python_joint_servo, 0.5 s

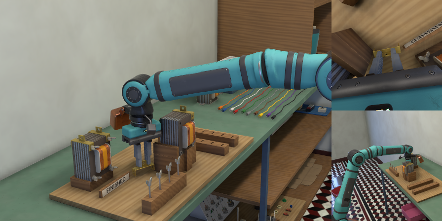R joints -19 22 81 0 77 34, 833 264 66, 0 0 -100, 26 97 0, 21. Base. Camera -61 1214 653, 61 -73 -31, -77 -64 -3
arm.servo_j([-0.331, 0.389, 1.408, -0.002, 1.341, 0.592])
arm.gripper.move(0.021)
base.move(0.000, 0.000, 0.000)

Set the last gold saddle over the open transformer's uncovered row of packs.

arm.servo_j([-0.338, 0.388, 1.146, -0.004, 1.589, 0.287])
arm.gripper.move(0.000)
